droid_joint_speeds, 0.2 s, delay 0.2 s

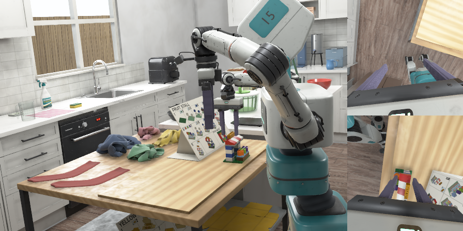R joints 70 107 -57 124 -78 98 130, 269 -465 159, 0 0 -100, 93 -35 0, 54. L joints 154 40 -112 104 141 -101 60, 325 181 371, 0 0 -100, 0 -100 0, 128. Torso joints 372. Base. Camera 258 1450 657, 14 -97 -20, -99 -12 -8

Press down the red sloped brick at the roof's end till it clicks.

[-0.02, -0.51, 0.23, 0.02, -0.03, 0.27, 0.49, 0.38, -0.01, -0.01, 0.00, -0.01, 0.00, 0.00, -0.01, 0.00, 0.000, 0.000, 0.000, 0.00]
